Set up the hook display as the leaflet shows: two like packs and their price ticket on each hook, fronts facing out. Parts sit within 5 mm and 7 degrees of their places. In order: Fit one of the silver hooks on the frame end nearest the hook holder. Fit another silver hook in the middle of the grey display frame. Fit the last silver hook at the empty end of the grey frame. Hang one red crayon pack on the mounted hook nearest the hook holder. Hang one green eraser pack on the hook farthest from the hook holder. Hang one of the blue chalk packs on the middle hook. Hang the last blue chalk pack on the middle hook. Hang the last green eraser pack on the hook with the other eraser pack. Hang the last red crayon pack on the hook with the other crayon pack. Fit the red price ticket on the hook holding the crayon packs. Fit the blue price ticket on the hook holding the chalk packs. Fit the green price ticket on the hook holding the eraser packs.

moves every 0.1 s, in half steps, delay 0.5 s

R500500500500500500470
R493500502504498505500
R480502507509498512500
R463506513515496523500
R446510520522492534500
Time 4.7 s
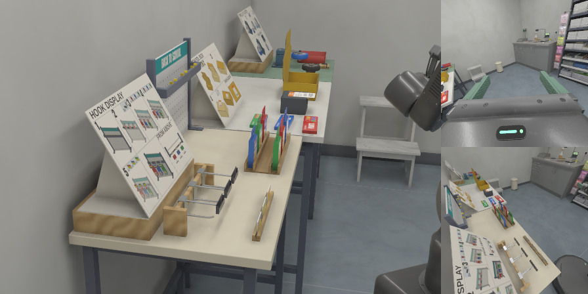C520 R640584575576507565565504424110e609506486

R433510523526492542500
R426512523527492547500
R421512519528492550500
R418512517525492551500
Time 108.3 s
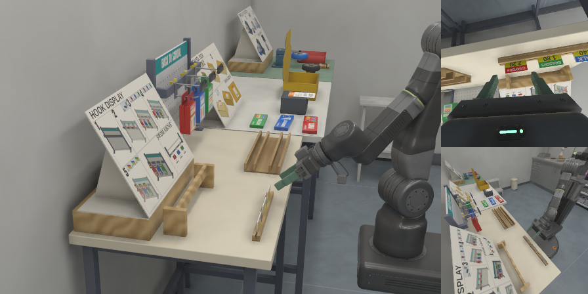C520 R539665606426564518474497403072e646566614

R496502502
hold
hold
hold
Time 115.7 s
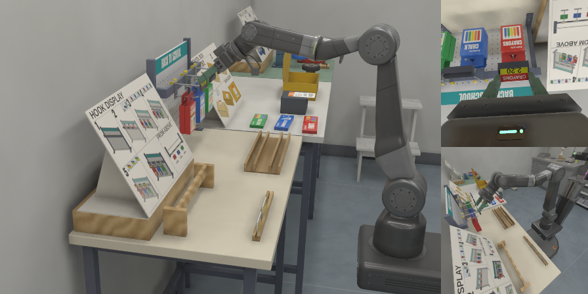C520 R483608683426565518477500403069e604569622

R568488467
R563504449
R547522429
R533538414500500500500
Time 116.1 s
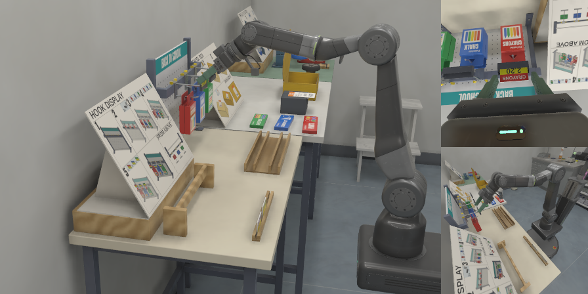C520 R483608683426565518477500403072e605568621

R529546408
R529548408
R527546408
R527548408500500502500
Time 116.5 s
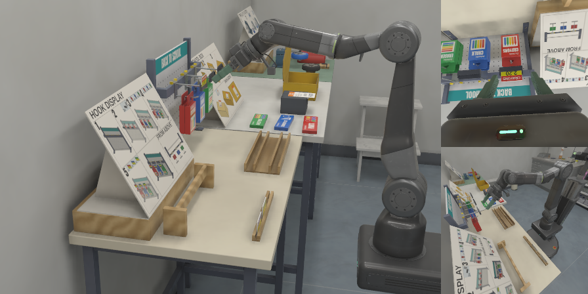C520 R496607676425564518477500403072e618565615

R527548408
R527548406
R527548406
R527550408
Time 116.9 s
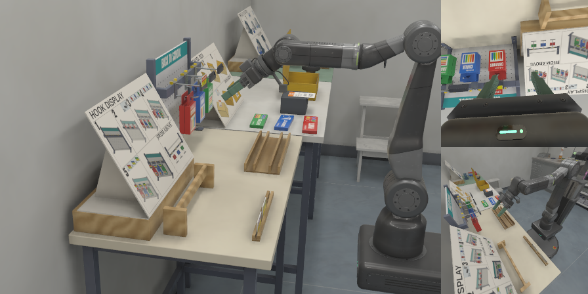C520 R502615659425564518477500403072e631564610

R525548408
R525548408
R525550408
R527550408
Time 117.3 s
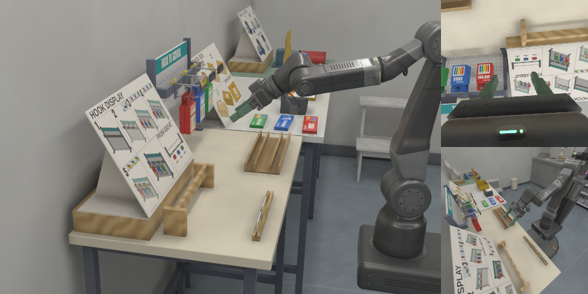C520 R508626636425563519476501403072e639565610

R527550408
R525548410
R523548410
R525550408
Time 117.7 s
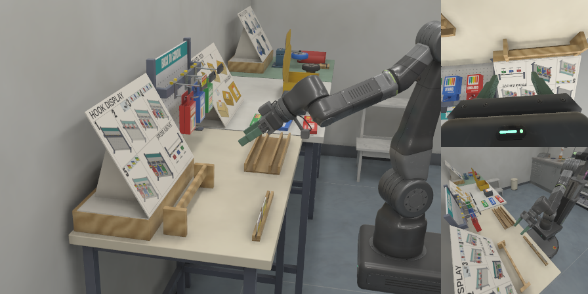C520 R514637616425563519476501403072e642565612

R525550408500500502500
R523548410
R523548412
R521542422
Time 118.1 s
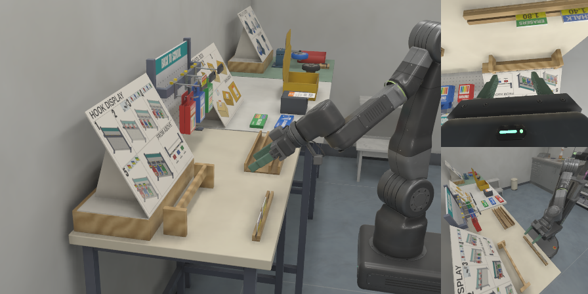C520 R520648596425563519477501403072e636565613

R517532442
R510518466
R502506488
hold
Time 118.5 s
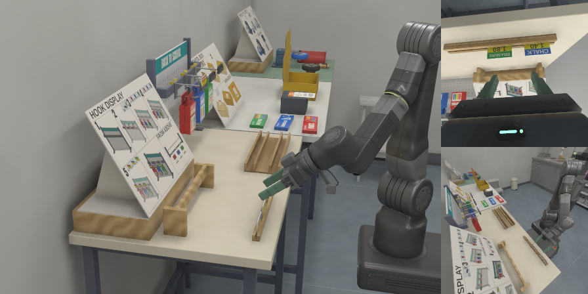C520 R525658575424562519477501403072e626565606

R500500502
hold
R490506504
R474516510
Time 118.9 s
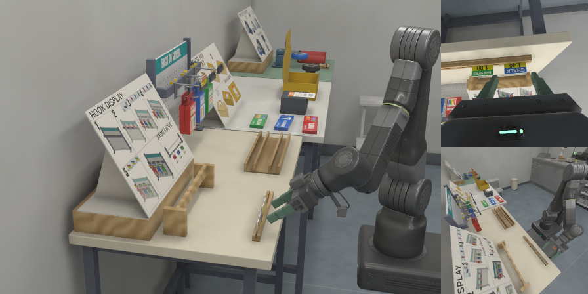C520 R529665562424562519476501403072e619566597

R462522511498500500500
R462524511
R472518510500498500493
R486508506
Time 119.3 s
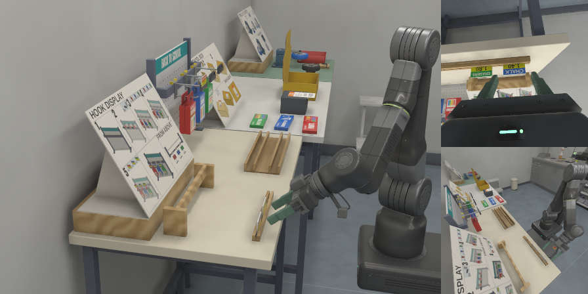C520 R529666562424562518477500403072e619566596

R496502502
hold
R500498500500500500493
R502498502500500500493
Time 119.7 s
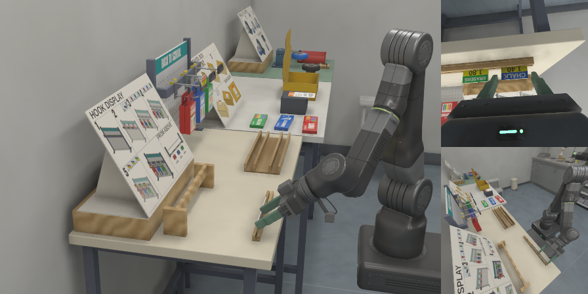C520 R522670564424563518477500403072e613567593

R502500502500500500493
hold
R500500502500500500493
hold
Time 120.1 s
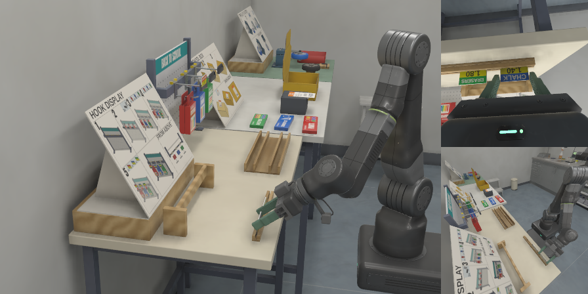C520 R520671564424562518477500403062e611568593

hold
hold
R500474502
R500448504
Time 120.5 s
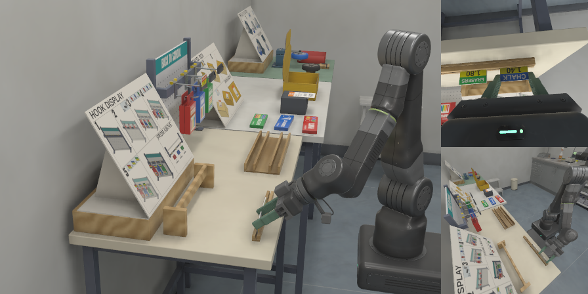C520 R520671564424562518477500403059e611568593

R500430516
R494424534
R487432562
R483446584
R483456596
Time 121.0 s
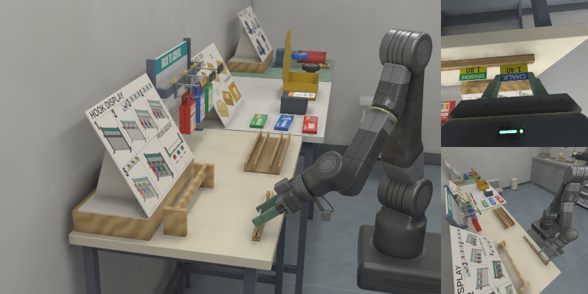C520 R520668564424562518478500403059e612567594

R483460598
R481462600
R481462600
R481460600
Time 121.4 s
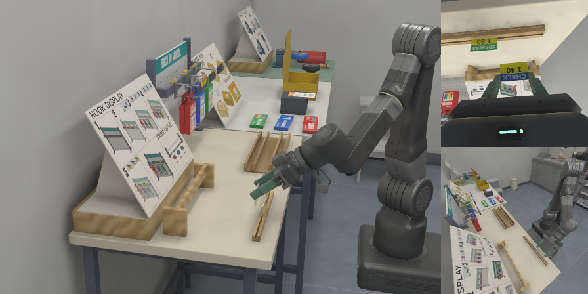C520 R518653574424563517478500402059e623565604

R479460600
R479462600500502500500
R481460600
R481460600
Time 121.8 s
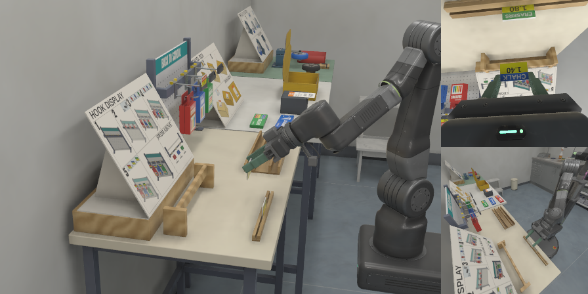C520 R514644596424563517478500402059e633564611

R481462600
R479462600
R479462600
R479462600
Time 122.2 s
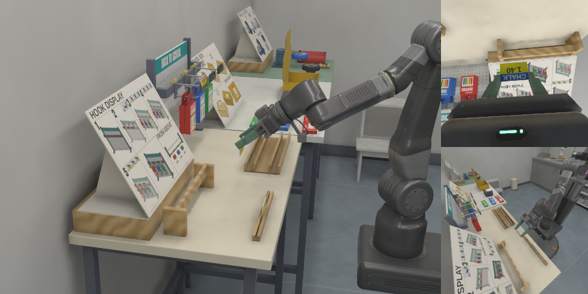C520 R510637615424563517478499402059e638565612

R481462600
R481464600
R479462600
R479462600
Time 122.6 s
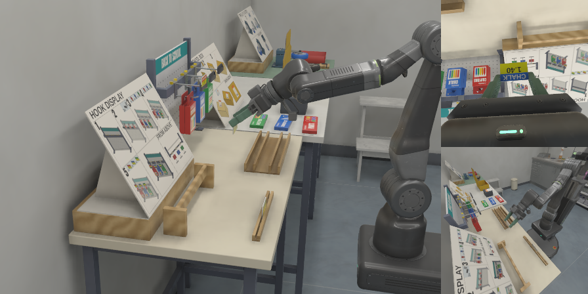C520 R506627639424562517478499402059e637565610

R481462598
R483462598
R481462598
R481462600
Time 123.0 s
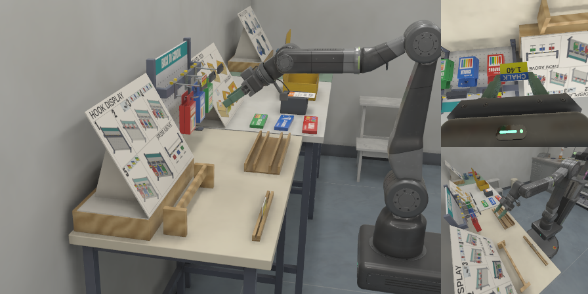C520 R502620658424563517478499403059e629564610

R481460598
R481460596
R483464592
R487472574
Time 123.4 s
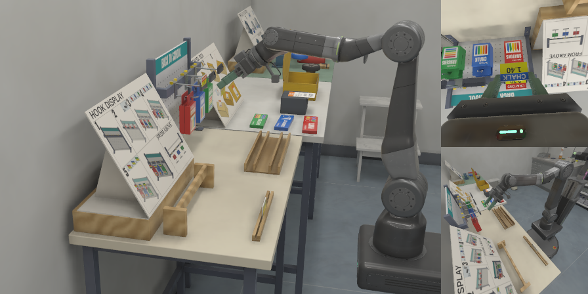C520 R498611683424563517478499403059e618565616

R491478550
R496486524
hold
hold
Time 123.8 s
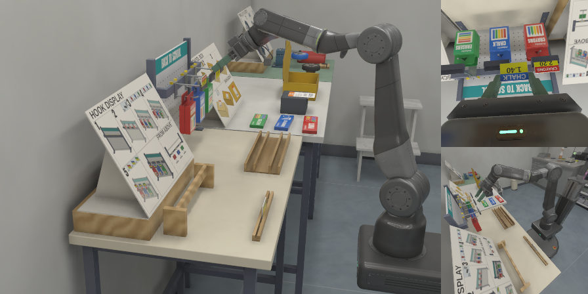C520 R493603704424563517478499403059e606569627

hold
hold
R500502496
R496508494
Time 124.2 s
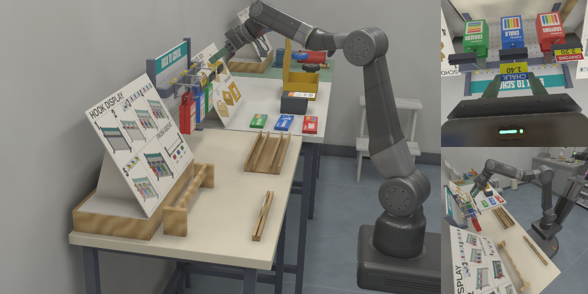C520 R492599714424563517477499403059e599572635

R496514496
R498520498
R496516500
R496512500
R498512498
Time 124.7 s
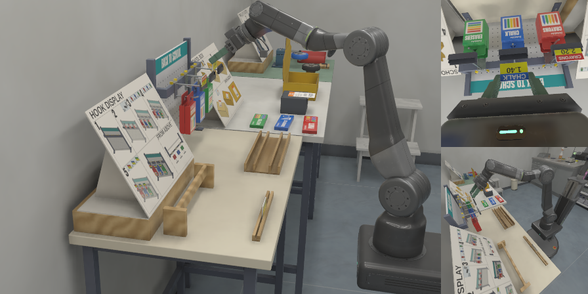C520 R492599714424563517477499403059e599572635

R500514498
R502514498
R502514498
R502508498
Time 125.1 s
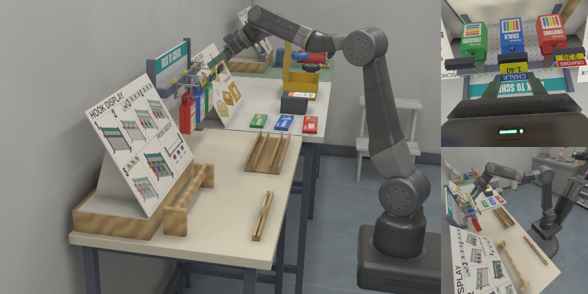C520 R490603714424563517477499403059e599573635

hold
hold
R502498498500498500513
hold
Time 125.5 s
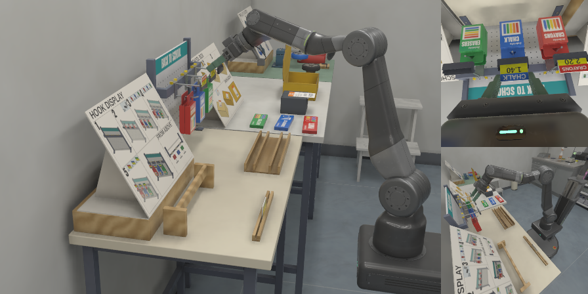C520 R490606714424563517477499403059e598573635

hold
hold
hold
hold
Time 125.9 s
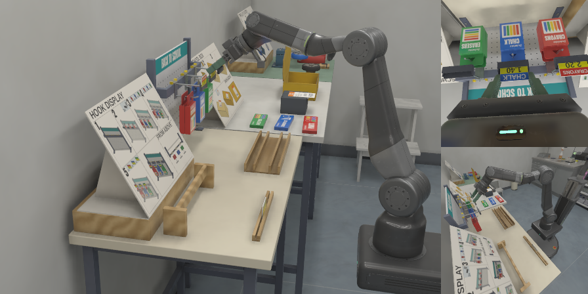C520 R490608714424563517478500403059e598573635

R514494494
R534486490
R554482481
R564486467
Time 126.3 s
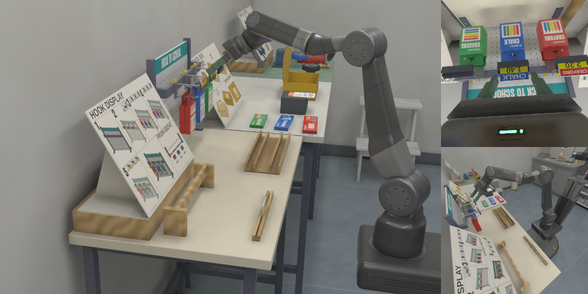C520 R490608714424563517478499402072e598573636

R561496447
R547514427
R535528412500500498500
R529532406
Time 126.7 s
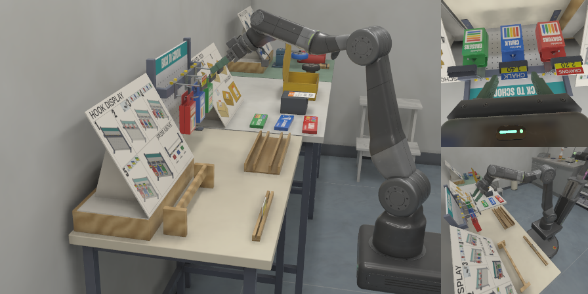C520 R493607713424563517478499402072e601572634

R525534404500500498500
R525536404500500496500
R525536404
R527536404
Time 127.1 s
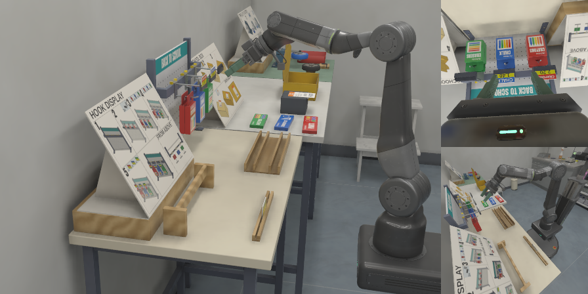C520 R505607702424562517478499402072e613567624

R527538404498500498500
R525540406
R523540406
R525542406
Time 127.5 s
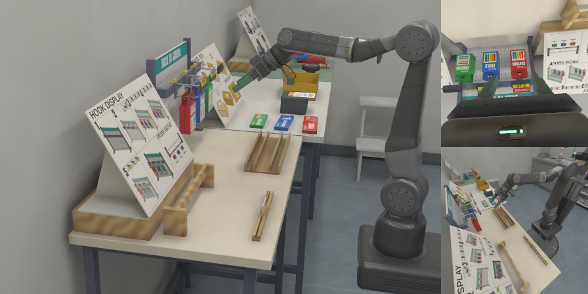C520 R511615679425564517478500403072e626565613

R525544406
R523546408
R523546410
R523548410
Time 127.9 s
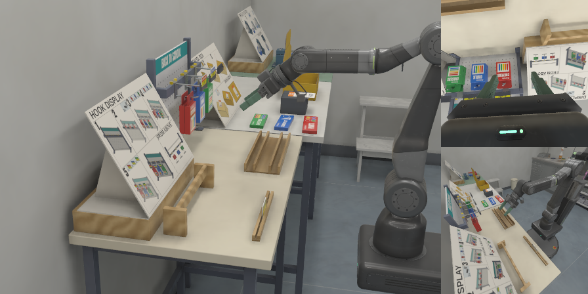C520 R516623661426565517477500403072e639565607

R523548410
R523550410
R521552412
R521554412500500500500
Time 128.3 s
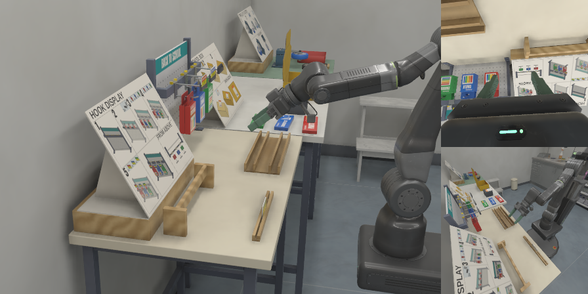C520 R522634638426565517477500403072e649566609

R521556412
R521556414
R521554416
R519552416498500502500
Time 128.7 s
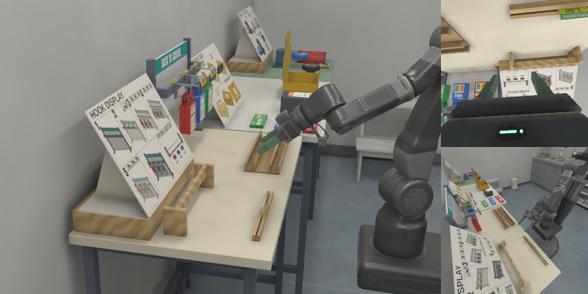C520 R527644618426565517477500403072e652567614

R517546428
R513536446
R506520468
R500508488
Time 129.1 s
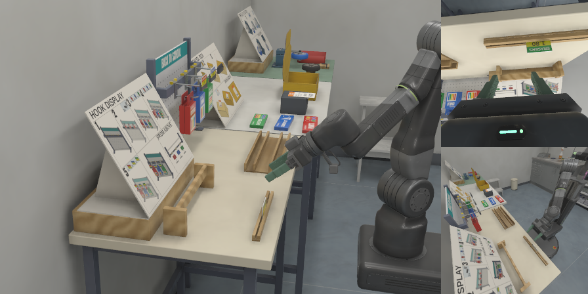C520 R531655601426564518477501403072e644565616

hold
hold
hold
hold
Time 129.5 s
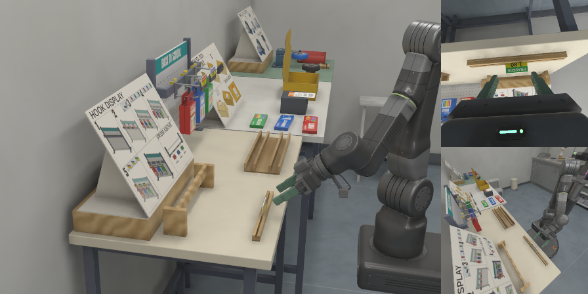C520 R535665585425563518477500403072e633564611

hold
R498500504
hold
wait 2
R482512504
